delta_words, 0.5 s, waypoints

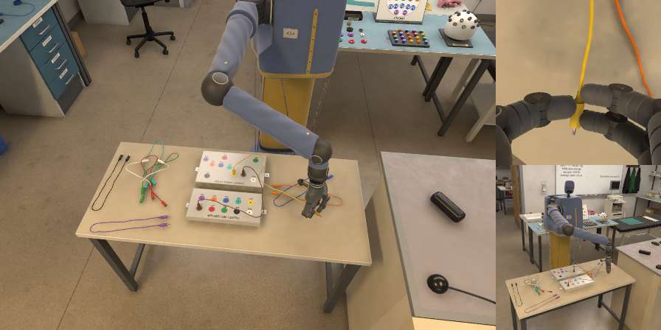R 283 1201 748, 9 99 -9, 69 0 72, 3, tips 0 -14 159, 15 11 160, -15 12 161. Base. Camera 1249, 0 77 64, 100 0 0

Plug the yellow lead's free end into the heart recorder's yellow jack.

R left 58 up 90 away 12 cw 13 tipright 8 close 3t500513492i500491495m500488493 B500500500
